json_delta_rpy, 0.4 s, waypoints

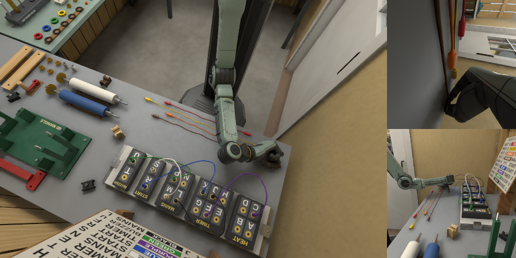R 416 465 15, 6 87 -50, -100 7 0, 0, tips 20 42 148, 21 71 151, 8 52 80, -14 49 72. Base. Camera 789 249 852, -36 -19 -91, -50 86 2

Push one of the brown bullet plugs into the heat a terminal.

{"arm": {"position": {"x": 1.6, "y": 0.2, "z": 13.1}, "rotation": {"roll": -0.2, "pitch": 0.0, "yaw": -0.6}, "thumb": {"thumb_x": 0.0, "thumb_y": 3.7, "thumb_z": -0.9}, "index": {"index_x": 0.4, "index_y": -6.5, "index_z": -2.1}, "middle": {"middle_x": 0.0, "middle_y": 0.7, "middle_z": -0.4}, "ring": {"ring_x": 0.0, "ring_y": 1.4, "ring_z": -1.7}}}
